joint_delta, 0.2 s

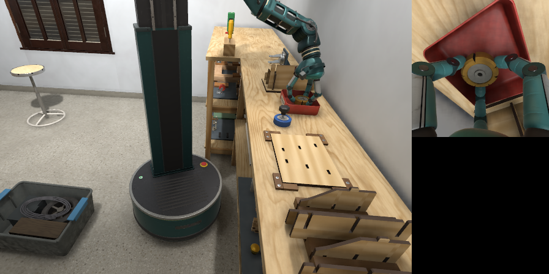R joints -67 39 28 -44 -54 -95, 330 439 852, 0 0 -100, -100 -9 0, 50, tips 0 -34 152, 28 16 151, -29 17 152. Torso joints 830. Base. Camera 1006 -196 1244, -78 28 -56, 33 95 3

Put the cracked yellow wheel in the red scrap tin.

R499546375455557570485t500536482i454480469m547475465 T501 B500500500
